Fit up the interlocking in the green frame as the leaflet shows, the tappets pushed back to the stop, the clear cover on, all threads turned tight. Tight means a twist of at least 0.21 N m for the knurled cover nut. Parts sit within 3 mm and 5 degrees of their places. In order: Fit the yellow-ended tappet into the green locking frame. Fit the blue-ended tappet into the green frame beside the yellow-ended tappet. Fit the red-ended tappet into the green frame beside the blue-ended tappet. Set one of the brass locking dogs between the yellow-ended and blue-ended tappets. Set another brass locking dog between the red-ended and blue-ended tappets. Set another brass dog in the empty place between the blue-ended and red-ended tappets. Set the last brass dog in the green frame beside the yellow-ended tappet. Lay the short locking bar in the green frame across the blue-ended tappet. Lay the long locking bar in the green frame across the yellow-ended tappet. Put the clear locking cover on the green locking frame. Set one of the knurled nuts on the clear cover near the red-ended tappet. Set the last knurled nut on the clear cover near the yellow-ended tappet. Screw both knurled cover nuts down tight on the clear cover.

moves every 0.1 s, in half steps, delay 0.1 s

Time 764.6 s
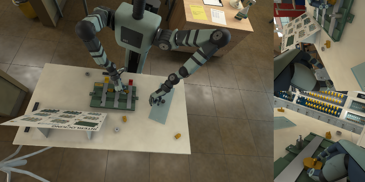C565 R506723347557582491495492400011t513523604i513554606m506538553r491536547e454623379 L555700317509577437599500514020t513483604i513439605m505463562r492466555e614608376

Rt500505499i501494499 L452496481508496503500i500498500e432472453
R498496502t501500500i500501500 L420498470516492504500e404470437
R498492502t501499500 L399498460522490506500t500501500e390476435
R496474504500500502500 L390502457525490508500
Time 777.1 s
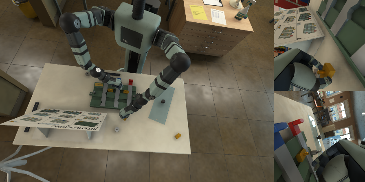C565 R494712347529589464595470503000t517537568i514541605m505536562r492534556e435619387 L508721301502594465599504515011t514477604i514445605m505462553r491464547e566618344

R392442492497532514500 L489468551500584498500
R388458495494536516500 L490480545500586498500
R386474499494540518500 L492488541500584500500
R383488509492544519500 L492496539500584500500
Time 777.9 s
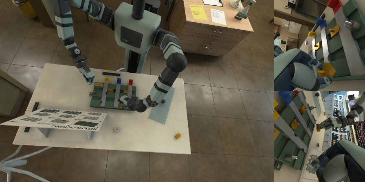C565 R445699348483586453587490452000t517537568i514541605m505536562r492534556e424600414 L503714320469594486548503412011t514477604i514445605m505462553r491464547e560621342

R397500564490536519500 L490514543500568500500
R411500570492528515500 L493520533500548500500
R427500567495522514500 L496522522502528500500
R449500553497516510500 L501514510502512500500
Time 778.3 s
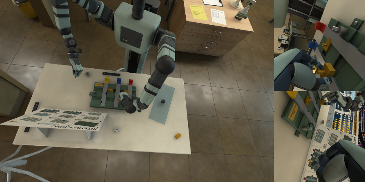C565 R423699360460580454573497432000t517537568i514541605m505536562r492534556e418598427 L501717329466594502502503400011t514477604i514445605m505462553r491464547e549627342

R468500539497510508500
R486500521500506504500
L502498500
hold
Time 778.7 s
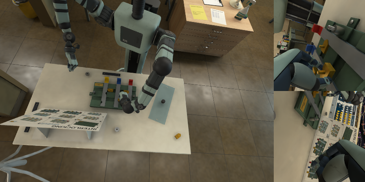C565 R414699369452577457567500425000t517537568i514541605m505536562r492534556e416599435 L500719330467594505496504400011t514477604i514445605m505462553r491464547e548629341

R502498500
hold
hold
L504498502
R504496502
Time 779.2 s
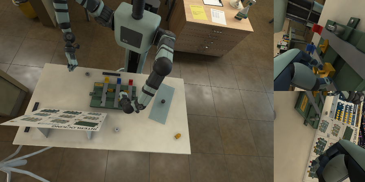C565 R414699369452577457566500425000t517537568i514541605m505536562r492534556e416598435 L500719330467594505496504400011t514477604i514445605m505462553r491464547e548629341

hold
hold
hold
L504500502
L504504504498502502500
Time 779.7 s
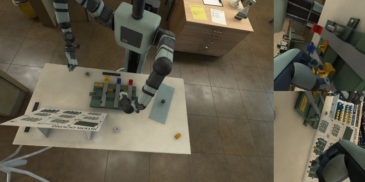C565 R414699369452577457566500425000t517537568i514541605m505536562r492534556e416598435 L500719330467594505496504400011t514477604i514445605m505462553r491464547e548629341

L501506506
L499508506498502502500
L502508504
L502508502
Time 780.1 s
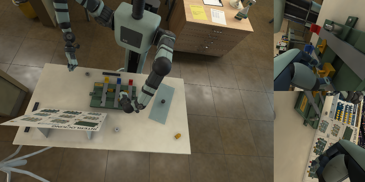C565 R414699369452577457566500425000t517537568i514541605m505536562r492534556e416598435 L500721331466594504495503400011t514477604i514445605m505462553r491464547e546629342

L500508502
L500508502
L500508502
L502508502
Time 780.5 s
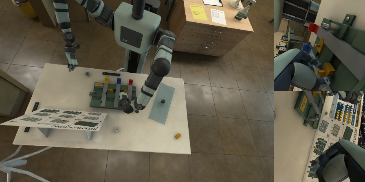C565 R414699369452577457566500425000t517537568i514541605m505536562r492534556e416598435 L500723331466594504495503400011t514477604i514445605m505462553r491464547e546630341

L502506502
L502498502
hold
hold
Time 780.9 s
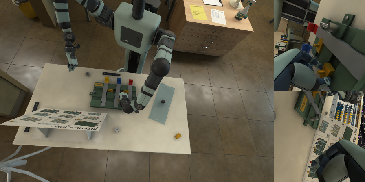C565 R414699369452577457566500425000t517537568i514541605m505536562r492534556e416598435 L500723331466594504495502400011t513476604i514445605m505462553r491464547e546631341

hold
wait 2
Lt500493498i500507498
L502496502t500499500i500501500
Lt500501500i500499500
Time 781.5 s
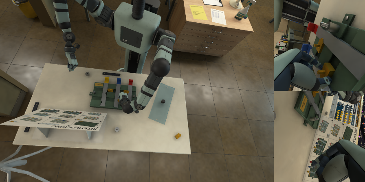C565 R414699369452577457566500425000t517537568i514541605m505536562r492534556e416598435 L500723331466594504495503400011t514477604i514445605m505462553r491464547e546631341

L502492502
L506476499500496500500
L516462496500488496500t500502500i500499500m500500501r500501501
L542470482503464490500t500506500i500494500m500501505r500501504
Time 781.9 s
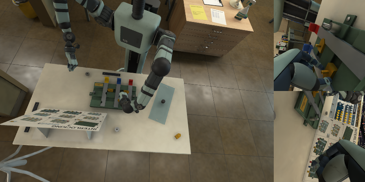C565 R414699369452577457566500425000t517537568i514541605m505536562r492534556e416598435 L500720330466594503497503400012t514478604i514444605m505462553r491464547e548627342

L569488468504438484500t499507500i499493500m500500505r501502505
L582498460506424480500i499495500m500500505r501502506
L582498460510422481500m500500505r500501505
L576498461515422485500
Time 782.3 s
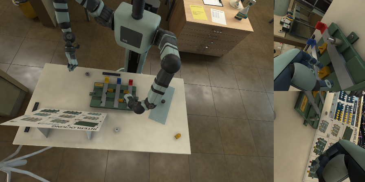C565 R414699369452577457566500425000t517537568i514541605m505536562r492534556e416598435 L512717324476597495534503406021t513484605i513438605m505462558r492466552e558622342

L572500463517422488500m500501503
L572500463519422490500r500500501
L570500464519422490500
L570500464519422490500
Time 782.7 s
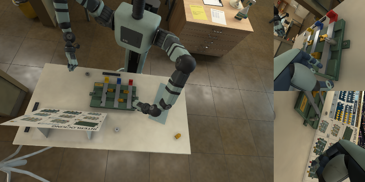C565 R414699369452577457566500425000t517537568i514541605m505536562r492534556e416598435 L528717315489599497580507441022t513485604i513437605m505463562r491466555e575622343

L570498462519422490500
L570498462519422492500e568506521
L570500463516422496500
L572500465516422500500
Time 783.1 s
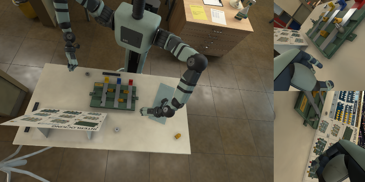C565 R414699369452577457566500425000t517537568i514541605m505536562r492534556e416598435 L543717307495600507600505495022t513485605i513437605m505464562r491466555e590622347

L574500465516422504500
L572500465515422509500
L572500465515422513500
L572500467513422515500
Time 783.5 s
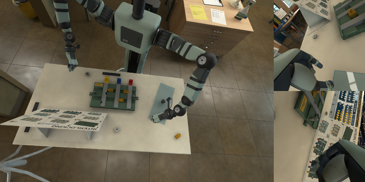C565 R414699369452577457567500425000t517537568i514541605m505536562r492534556e416598435 L558717299486598514586505551022t513485605i513437605m505464562r491466555e604624353

L572500467510422517500
L571500469508422519500
L571500469508422519500
L571500469508422519500
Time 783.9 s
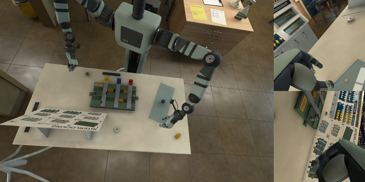C565 R415699369452577457567500425000t517537568i514541605m505536562r492534556e416598435 L574718291464593507536507593022t513485605i513437605m505464562r491466555e618630363

L571500469508422519500
L575502467504422518500e528526525
L578502465500422518500
L578504465496428518500
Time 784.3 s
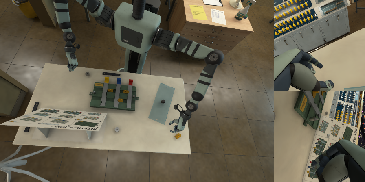C565 R414699369452577457566500425000t517537568i514541605m505536562r492534556e416598435 L588718283454588490486504599022t513485605i513437605m505464562r491466555e623634367

L571504469492436515500
L552512479493454511500
L529516491495474506500
L510510497498490502500
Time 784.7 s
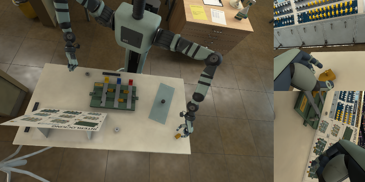C565 R415699369452577457566500425000t517537568i514541605m505536562r492534556e416598435 L602719276453582466444503583022t513485605i513437605m505464562r491466555e625639368

hold
hold
L500496504
hold
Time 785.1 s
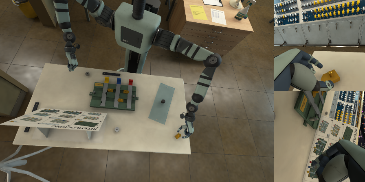C565 R415699369452577457566500425000t517537568i514541605m505536562r492534556e416598435 L604721275454581463440503580022t513485605i513437605m505464562r491466555e625641368

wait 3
L498498504
L496498504
hold
hold
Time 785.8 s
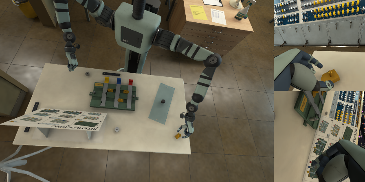C565 R415699369452577457566500425000t517537568i514541605m505536562r492534556e416598435 L603721275454581463440503580022t513485605i513437605m505464562r491466555e625641368

hold
L496506496
L495518489
L495526491
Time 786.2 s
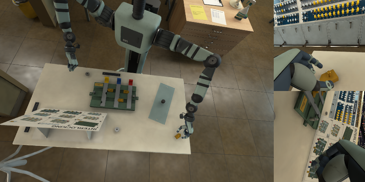C565 R415699369452577457566500425000t517537568i514541605m505536562r492534556e416598435 L603723274454581463440503580022t513485605i513437605m505464562r491466555e624641365

L492524495
L496514500
L498502502
hold
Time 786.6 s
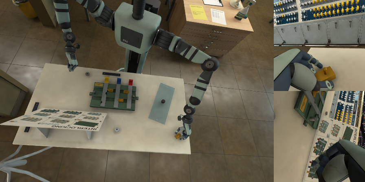C565 R414699369452577457566500425000t517537568i514541605m505536562r492534556e416598435 L602727273454581463440503580022t513485605i513437605m505464562r491466555e622643363

Lt500498500i500502500
Lt500495500i500505500
Lt500495500
Lt500495500i500505500
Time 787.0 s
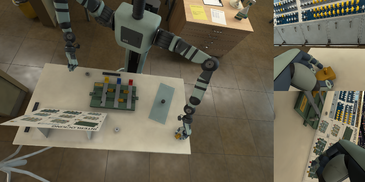C565 R415699369452577457566500425000t517537568i514541605m505536562r492534556e416598435 L602727273454581463440503580018t513482605i513440605m505464562r491466555e622643363

Lt500496500i500505500
Lt500496500i500505500
Lt500501500i500505500
Lt500498499i500503499
Lt500493498i501507498m500500499r500500499
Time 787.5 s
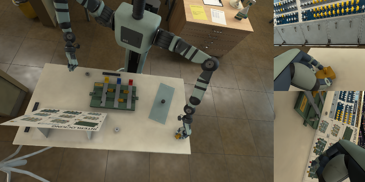C565 R415699369452577457566500425000t517537568i514541605m505536562r492534556e416598435 L602727273454581463440503580013t513479605i513445606m505464562r491466555e622643363

Lt501486497i502510497m500500497r500500497
Lt501486497i502511497
Li502512497m500500497
Li501513496m500500497r500500498
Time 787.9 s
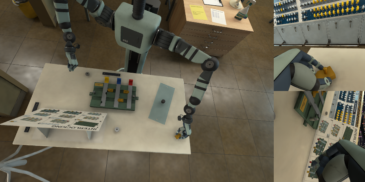C565 R415699369452577457566500425000t517537568i514541605m505536562r492534556e416598435 L602727273454581463440503580010t513477604i513445605m505463559r491466553e622643363

Lr500500498
Lm500500497r500500498
L498494504
L487482509500502500500m500500498r500499498
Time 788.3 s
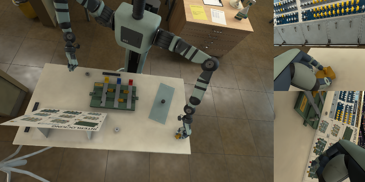C565 R415699369452577457566500425000t517537568i514541605m505536562r492534556e416598435 L602727273454581463440503580010t513477604i513446605m505463556r491466550e622642363

L471466513500504500500m500500498
L437460526500508500500
L406464541500510500500m500499498r500499498
L387470549500512500500e494482497
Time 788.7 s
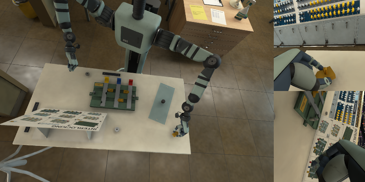C565 R415699369452577457566500425000t517537568i514541605m505536562r492534556e416598435 L593721277453581465444503583010t513477604i513446605m505463554r491465549e623640365

L383478549500514500500
L383486549500516500500
L383494551500516500500
L383496551500516500500
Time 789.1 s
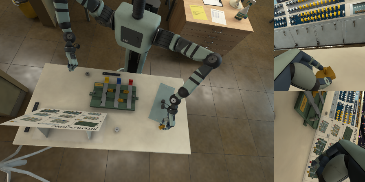C565 R414699369452577457566500425000t517537568i514541605m505536562r492534556e416598434 L568717287450581470452503588011t513477604i513446605m505462553r491465547e620635363

L383498551500518500500
L381496549500518500500
L381496549500516502500
L383498551502516502500
